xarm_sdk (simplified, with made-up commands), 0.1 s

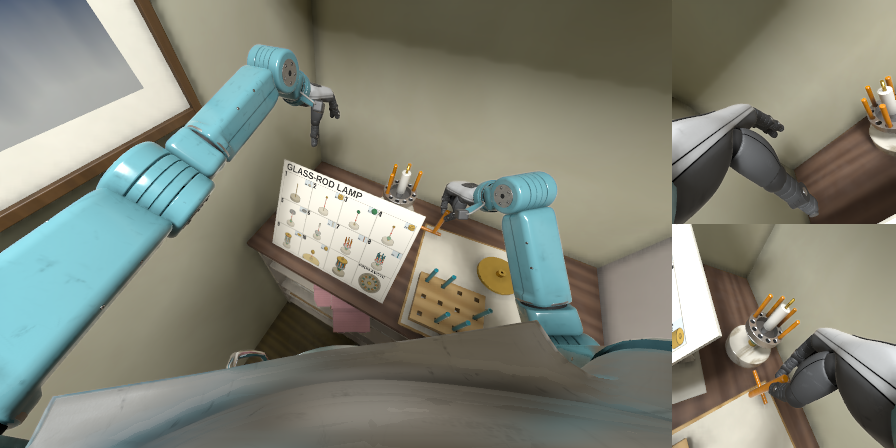R 426 -356 219, 0 0 -100, 100 -5 0, 1, tips 15 35 124, 16 56 125, 7 45 63. L 656 -57 356, 10 -11 -99, -80 58 -15, 96, tips 15 12 123, 21 -106 124, 4 -106 125. Base. Camera 99 -10 701, 57 -8 -82, -14 -99 0
right.set_servo_cartesian([425.8, -355.7, 218.7, 179.7, 0.1, 87.1])
right.set_gripper_position(8)
right.move_thumb(15.3, 34.7, 123.7)
right.move_index(16.1, 56.2, 124.8)
right.move_middle(6.6, 45.1, 63.0)
left.set_servo_cartesian([655.7, -57.2, 355.6, -171.4, -1.6, -126.1])
left.set_gripper_position(850)
left.move_thumb(15.2, 12.0, 123.1)
left.move_index(21.2, -105.7, 124.2)
left.move_middle(4.1, -106.2, 125.3)
base.move(0.0, 0.0, 0.0)

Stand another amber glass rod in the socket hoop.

right.set_servo_cartesian([469.5, -332.3, 231.7, 179.2, -0.4, 91.1])
right.set_gripper_position(0)
right.move_thumb(17.1, 48.2, 119.3)
right.move_index(18.8, 44.0, 119.9)
right.move_middle(6.6, 45.2, 63.0)
left.set_servo_cartesian([655.5, -57.3, 355.5, -171.4, -1.7, -126.2])
